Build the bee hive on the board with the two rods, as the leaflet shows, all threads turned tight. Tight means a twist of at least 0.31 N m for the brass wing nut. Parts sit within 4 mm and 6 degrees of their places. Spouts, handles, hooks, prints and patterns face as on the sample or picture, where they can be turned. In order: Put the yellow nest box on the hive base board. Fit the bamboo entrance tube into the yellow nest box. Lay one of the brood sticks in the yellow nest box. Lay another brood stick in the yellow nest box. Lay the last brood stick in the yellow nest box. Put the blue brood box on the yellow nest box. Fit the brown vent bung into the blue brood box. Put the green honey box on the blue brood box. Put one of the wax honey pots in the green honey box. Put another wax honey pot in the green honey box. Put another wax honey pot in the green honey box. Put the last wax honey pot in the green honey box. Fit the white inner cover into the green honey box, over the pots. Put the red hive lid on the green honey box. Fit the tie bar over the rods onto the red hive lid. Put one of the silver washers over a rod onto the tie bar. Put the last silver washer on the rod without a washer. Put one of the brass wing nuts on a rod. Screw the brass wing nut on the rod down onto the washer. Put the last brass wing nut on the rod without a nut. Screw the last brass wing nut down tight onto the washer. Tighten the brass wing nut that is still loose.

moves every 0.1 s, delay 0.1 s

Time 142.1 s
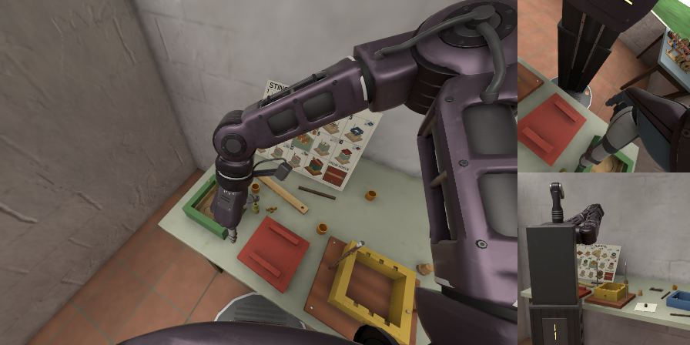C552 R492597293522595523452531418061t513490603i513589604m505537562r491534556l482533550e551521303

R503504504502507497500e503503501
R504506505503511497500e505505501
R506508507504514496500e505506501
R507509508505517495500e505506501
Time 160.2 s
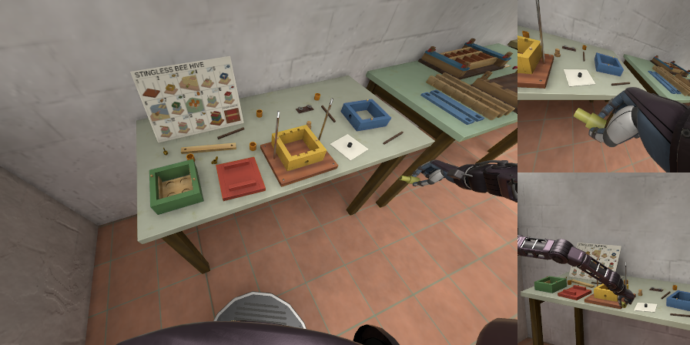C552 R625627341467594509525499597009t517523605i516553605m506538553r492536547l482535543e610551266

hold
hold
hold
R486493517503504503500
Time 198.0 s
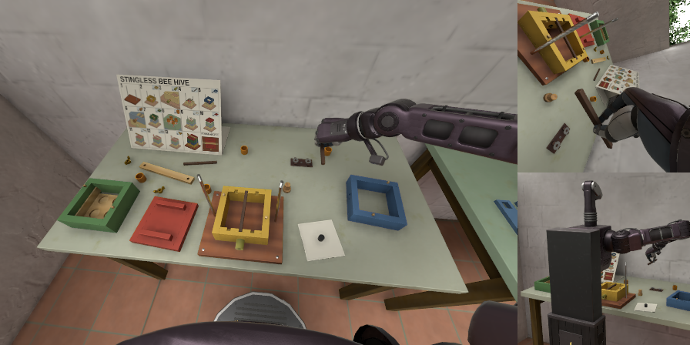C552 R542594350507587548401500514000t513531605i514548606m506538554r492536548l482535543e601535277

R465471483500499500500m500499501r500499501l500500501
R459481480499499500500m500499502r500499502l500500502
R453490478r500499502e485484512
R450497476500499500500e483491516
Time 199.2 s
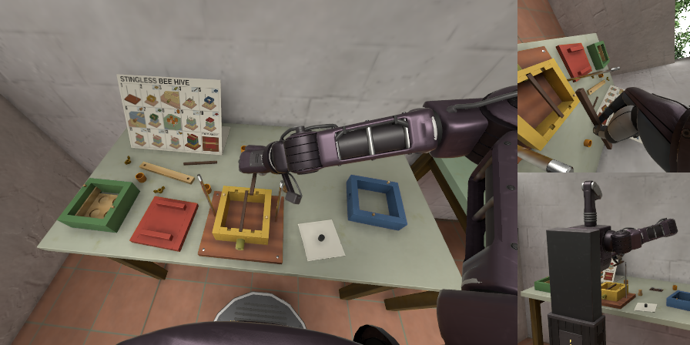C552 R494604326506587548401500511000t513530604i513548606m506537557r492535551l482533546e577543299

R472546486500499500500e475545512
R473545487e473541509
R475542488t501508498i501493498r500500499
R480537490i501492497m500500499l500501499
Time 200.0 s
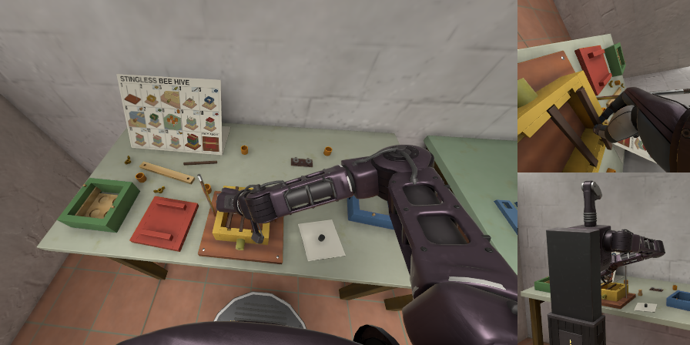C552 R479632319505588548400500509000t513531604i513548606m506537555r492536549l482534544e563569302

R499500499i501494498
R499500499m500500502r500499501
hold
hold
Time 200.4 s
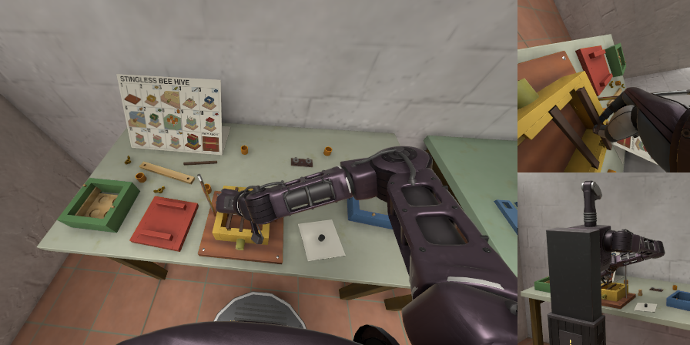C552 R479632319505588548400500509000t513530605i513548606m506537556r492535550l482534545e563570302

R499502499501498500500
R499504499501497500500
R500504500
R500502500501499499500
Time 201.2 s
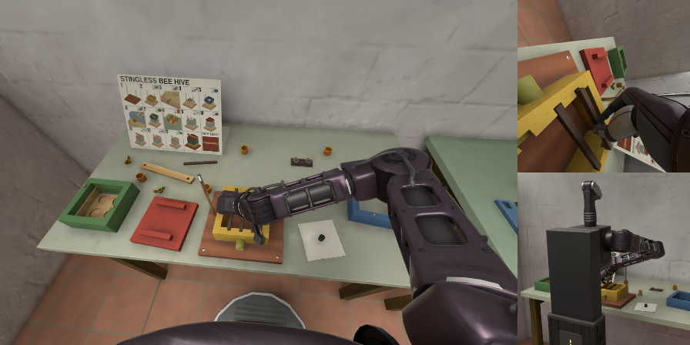C552 R479633319503587549400500505000t513530605i513548606m506537557r492535550l482534546e563570302

R499499500
hold
R499500499
R499501498500500501500
R500501498500500502500
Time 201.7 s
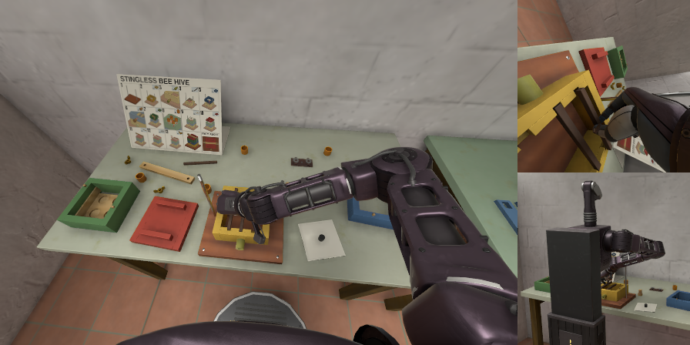C552 R479633319503587549400500505000t513530605i513548606m506537557r492535550l482534546e563570302

R500501499
R500501500
R499500501
R499500501t500506498r500500501
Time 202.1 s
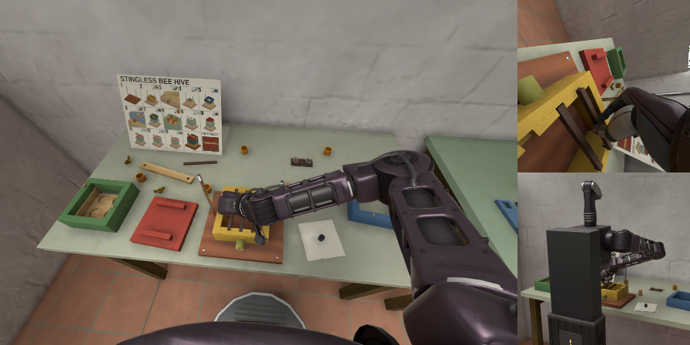C552 R479634319501587549400499505000t513530605i513548606m506537557r492535550l482534546e564571301

R498500501
R497500500
R497500499
R498501498
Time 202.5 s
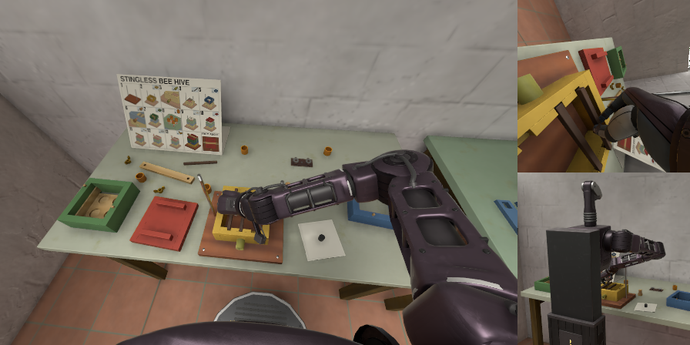C552 R479634319502587549400499505000t513530605i513548606m506537557r492535551l482534546e563571302

R499501497
R500501498
R500500500
hold
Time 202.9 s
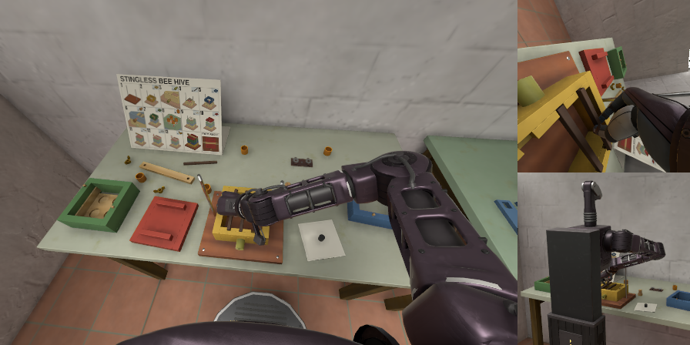C552 R479634318501587549400499505000t513530604i513548606m506537557r492535551l482534546e564572301

R499500500
hold
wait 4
R500500499
hold
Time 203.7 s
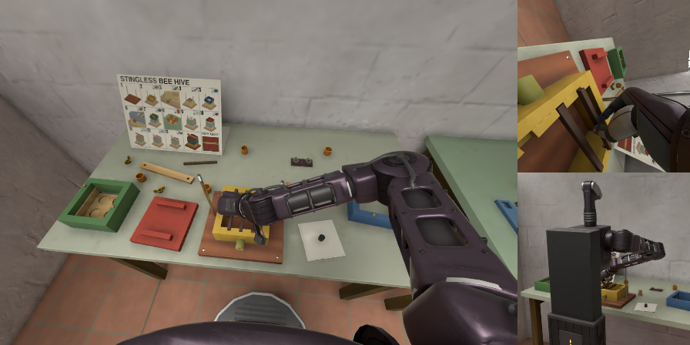C552 R479634319502587549400499505000t513530604i513548606m506537557r492535551l482534546e564572301

hold
hold
R499502500
R499504500
R499505499
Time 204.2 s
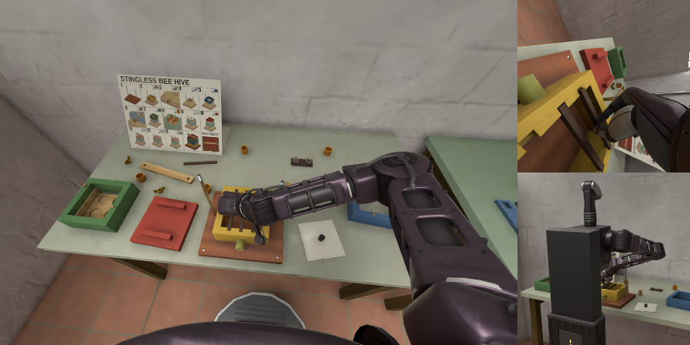C552 R479635319502587549400499505000t513530604i513548606m506537557r492535551l482534546e564572301

R499505499
hold
hold
hold
Rt500503499i500497499
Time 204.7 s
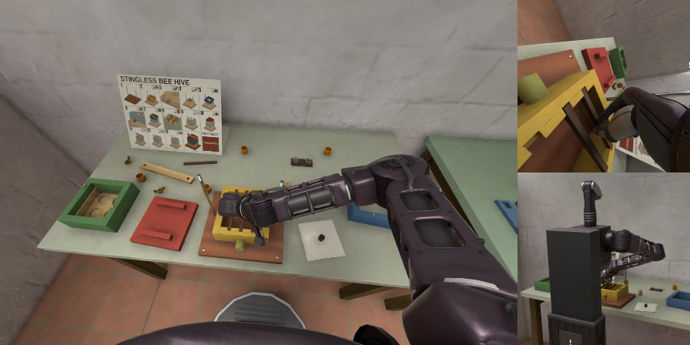C552 R479636319501587549400499505000t513530604i513549606m506537557r492535551l482534546e564573301

Rt501500500i500499500
Rt500498500i500502500
Rt500496500i499504500
Rt500493500i499507499m500500501r500500501l500500501
Rt500495500m500500502r500500502
Ri500503500l500500501
Rm499500502r500500502l500500501
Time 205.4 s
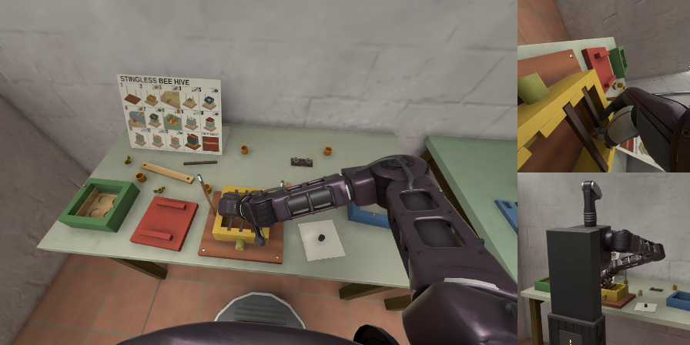C552 R479637319502587549400499505010t513524605i512555605m506537558r492535552l482534546e564573301

R499494499i500499500l500500501
R499484497m500500502r500499502l501499503
R499476492m500500502e501483505
R498472484l500500501
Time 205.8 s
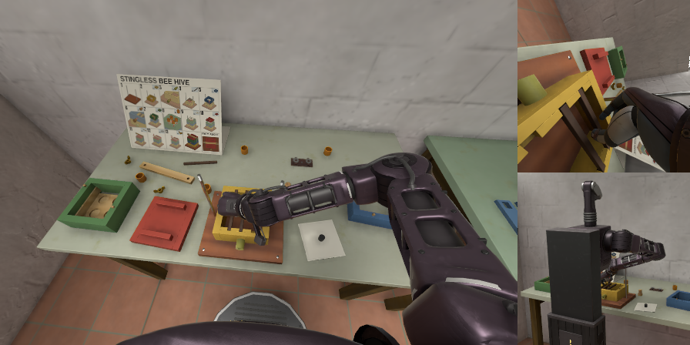C552 R479634318502587549400499505010t513523605i513555606m505537560r492534554l482534548e564572301

R496472473m500500502l500499501
R495474463
R496481467
R497491483
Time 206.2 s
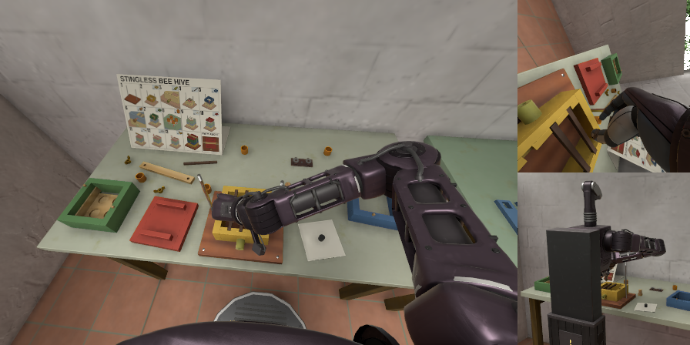C552 R478622308501587549400499505010t513523605i513555605m505537562r492534555l482533550e564567303

R498498495
hold
hold
B500502500
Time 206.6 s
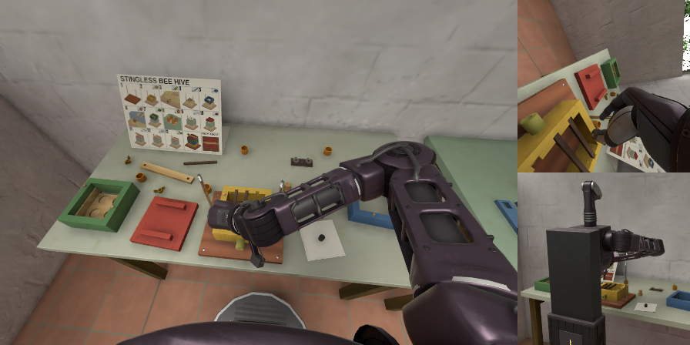C552 R478620304502587549400499505010t513523605i513555605m505537562r492534555l482533550e562567303

B500509500
B500519500
B500529500
B500538500
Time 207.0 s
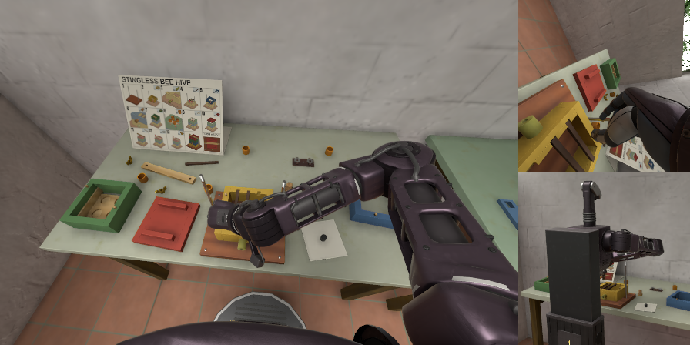C552 R477620304501587549400498505010t513523605i513555605m505537562r492534555l482533550e560567303

B500548500
B500555500
B500561500
B500565501
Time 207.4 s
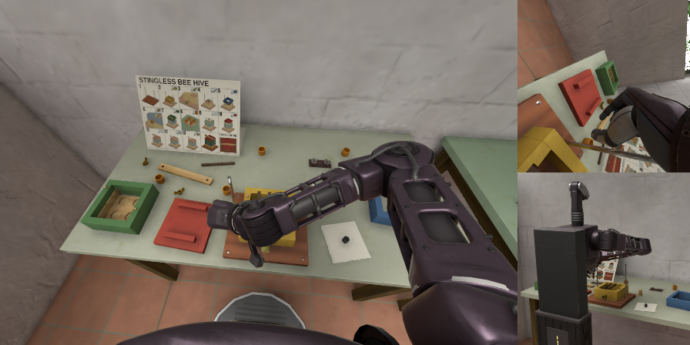C552 R477620304501587549400499505010t513523605i513555605m505537562r492534555l482533550e558567304

B500568501
B500570500
B500571500
B500569500
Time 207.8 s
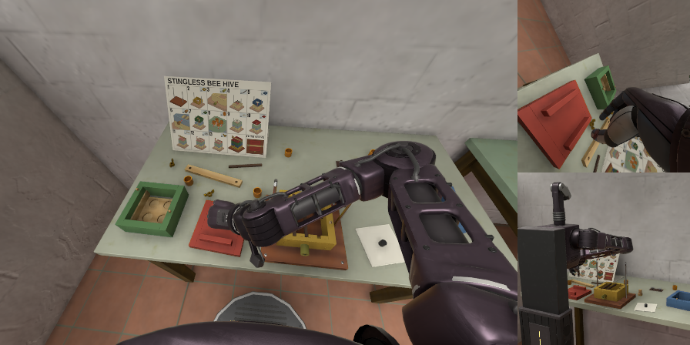C552 R478620304502587549400499505010t513523605i513555605m505537562r492534555l482533550e558567303

B500567500
B500563500
B500557501
B500550501
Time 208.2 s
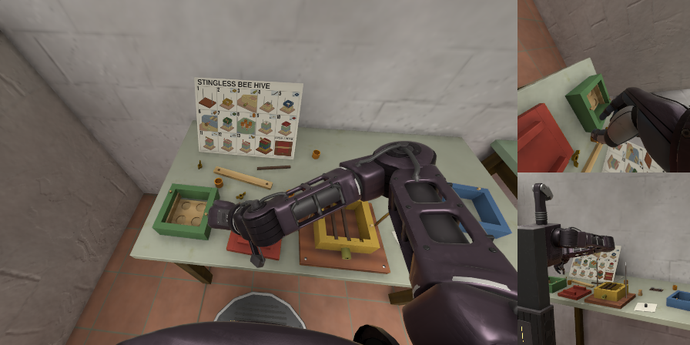C552 R478620304502587549400499505010t513523605i513555605m505537562r492534555l482533550e560567303

B500543500
B500534500
B500525500
B500515500
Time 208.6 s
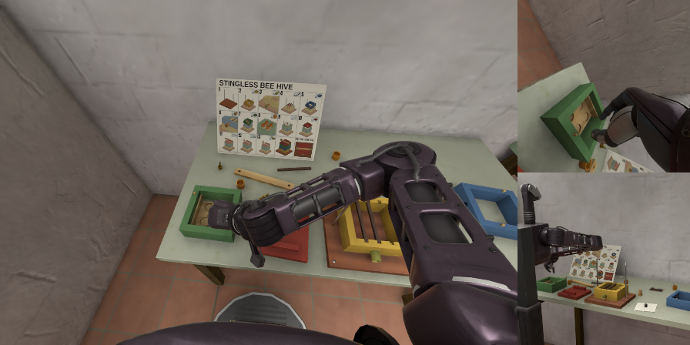C552 R478620304502587549400499505010t513523605i513555605m505537562r492534555l482533550e562567303

hold
hold
hold
hold
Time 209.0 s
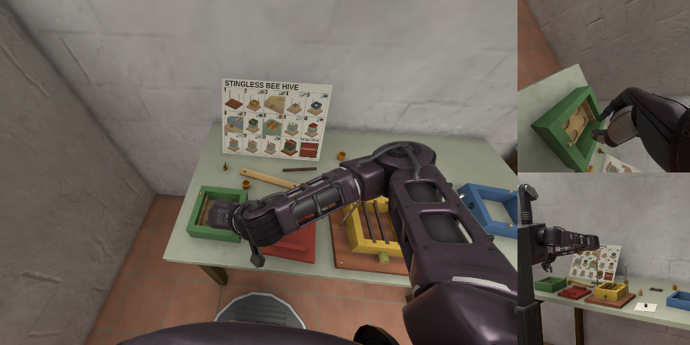C552 R478620304502587549400499505010t513523605i513555605m505537562r492534555l482533550e563567303

hold
R510500514500508500500i500501500
R523500529500516500500
R529500536500520500500
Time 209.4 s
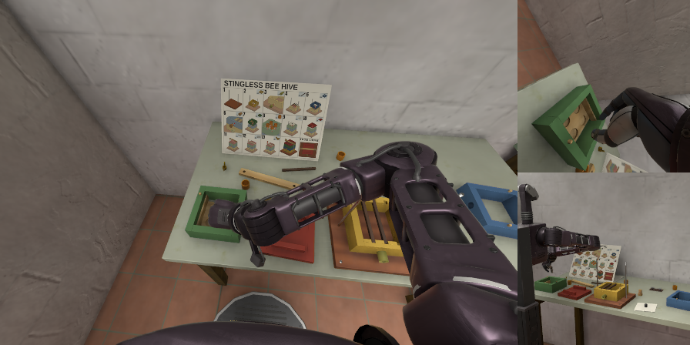C552 R481620308505587549401499513010t513523605i513555605m505537563r492534555l482533550e567567302

R529500536500521499500
R528500536500520499500e512496495
R527499536500520499500e511495496
R526499536500520500500e509495497
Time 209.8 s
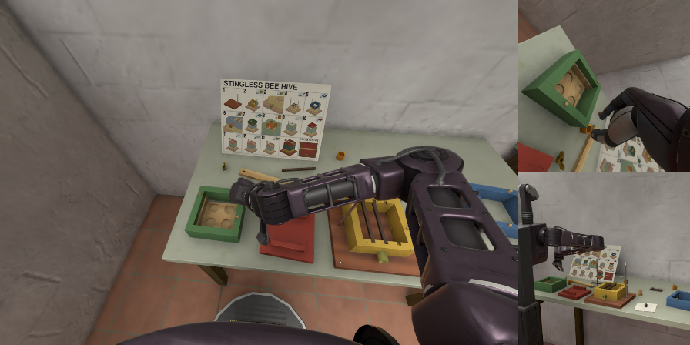C552 R494620323519587545409499541010t513523605i513556605m505537563r492534555l482533550e573566299

R526500536500520500500
R525500536501520500500
R525500536500520499500
R524501536500520499500
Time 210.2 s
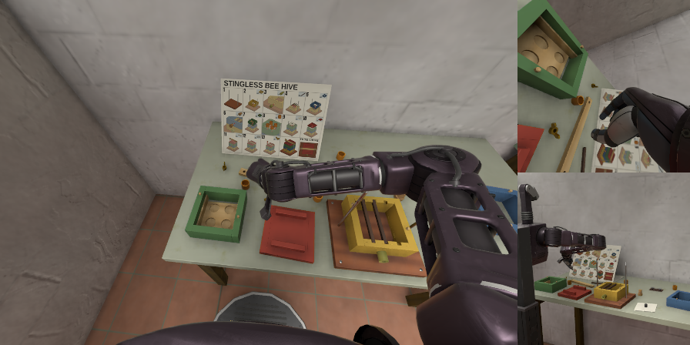C552 R504620336530587538422499562010t513523605i513556605m505537563r492534555l482533550e574565299

R523504535500520500500e496500502
R522509531501520500500e492504503
R520514529501520499500e489508503
R518520527500520499500e485513503
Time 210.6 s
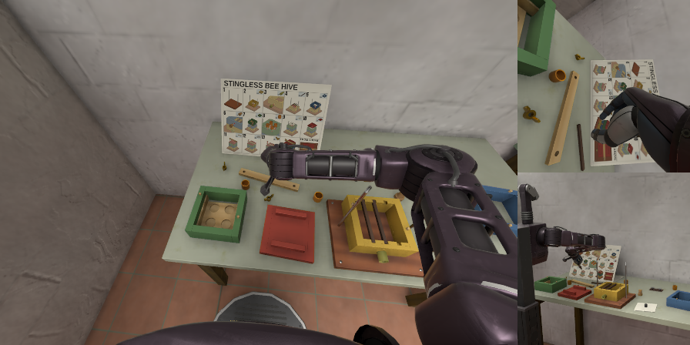C552 R516623352541587526447500585010t513523605i513556605m505537563r492534555l482533550e572567300

R517525525500520500500e482515503
R516527523501520500500
R515527523501519500500
R514525522500517500500
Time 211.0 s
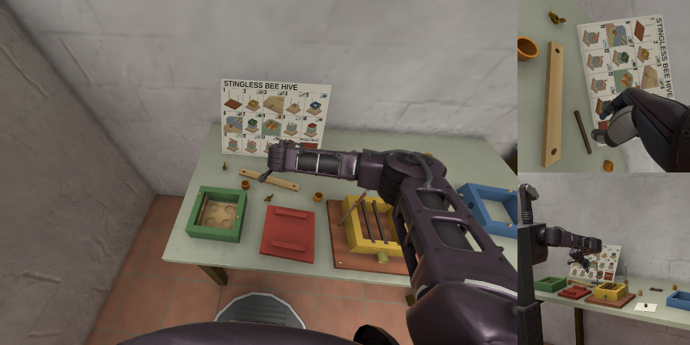C552 R524634363547587513474500596010t513523605i513556605m505537563r492534555l482533550e563574301

R513523519500514500500
R510519515501510499500
R508514512501506499500
R504507507
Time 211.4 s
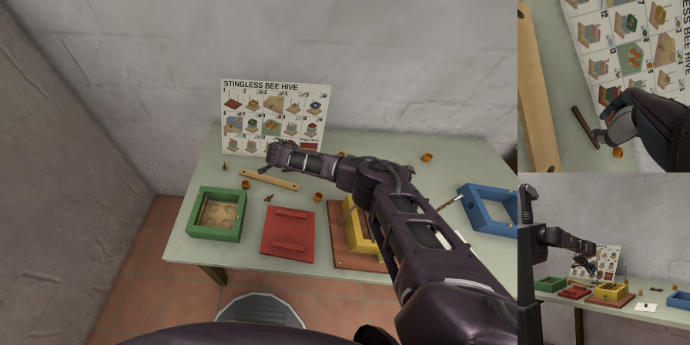C552 R529643370549587503492501600010t513523605i513556605m505537563r492534555l482533550e554579301

R501503502
hold
hold
hold
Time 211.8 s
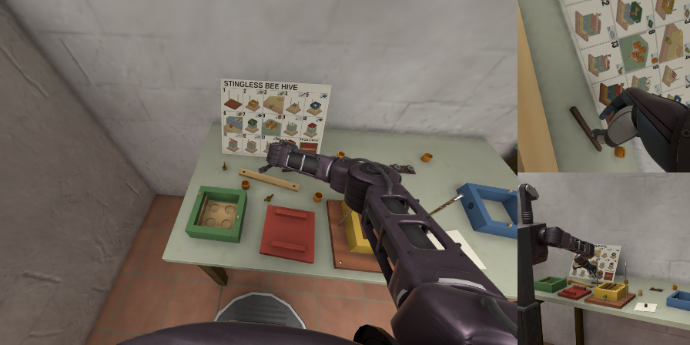C552 R530645372549587503493500600010t513523605i513556605m505537563r492534555l482533550e554579301

R504509501
R508518503
R507520502500499500500
R504516501
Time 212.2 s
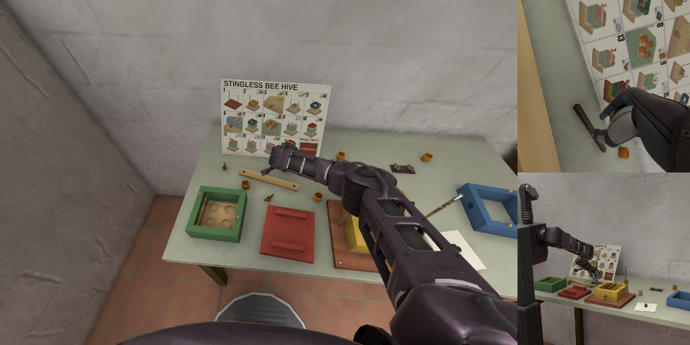C552 R533650373549587503493500600010t513523605i513556605m505537563r492534555l482533550e552582300

R502513500
R500510499
R498506499
R499502499
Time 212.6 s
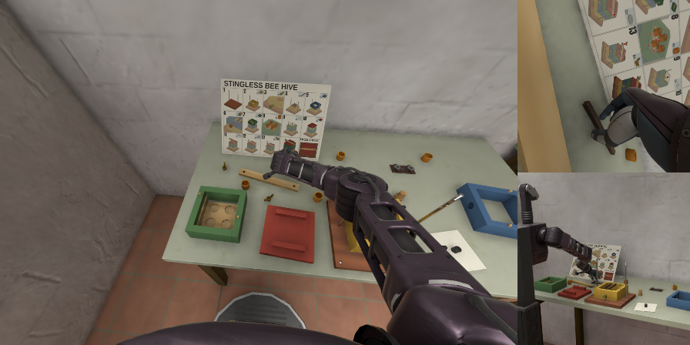C552 R534655373549587504492500600010t513523605i513556605m505537563r492534555l482533550e550584299

hold
hold
Rt500505500i500495500
hold
Rt501505500i501494500
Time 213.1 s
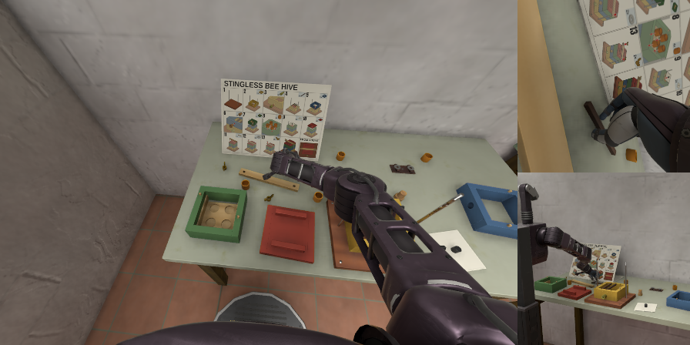C552 R533655373549587504492500600006t512526605i512554606m505537563r492534555l482533550e549585299

Rt500505500i501492500
Rt500505500i501492499
Rt500505500i501490499
Rt500502500
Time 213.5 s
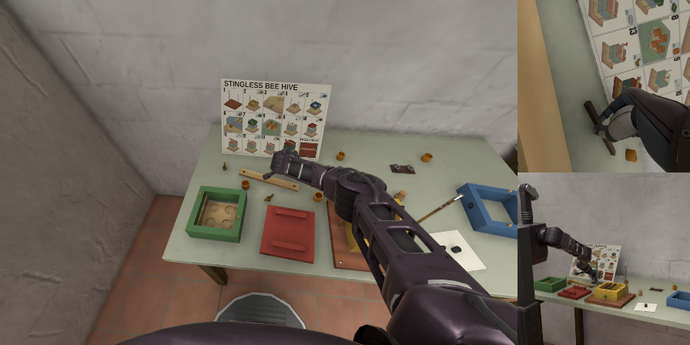C552 R533655373549587504492500600000t513531605i513550607m505537563r492534555l482533550e549585299

Rt501505498i502491497m500500499l500500499
Rt501510496i502487495m500500497r500500498l500500498
Ri502488495l501500498
R499495499t501511496i502488496m500500497r500500497l501500498
